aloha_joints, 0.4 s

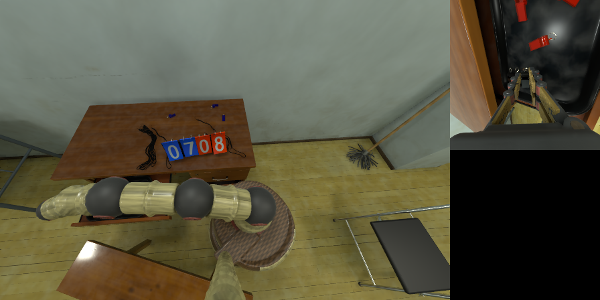R joints -51 63 12 49 -32 57 13, 633 550 59, 37 -26 -89, -74 49 -45, 19. Torso joints 118. Base. Camera 30 157 937, 39 -32 -86, -63 -78 1
[-0.893, 1.099, 0.215, 0.859, -0.567, 1.000, 0.228, 0.15, 0.118, 0.000, 0.000, 0.000]

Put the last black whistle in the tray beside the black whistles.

[-0.883, 1.185, 0.182, 0.776, -0.559, 1.019, 0.201, 0.11, 0.117, 0.000, 0.000, 0.000]
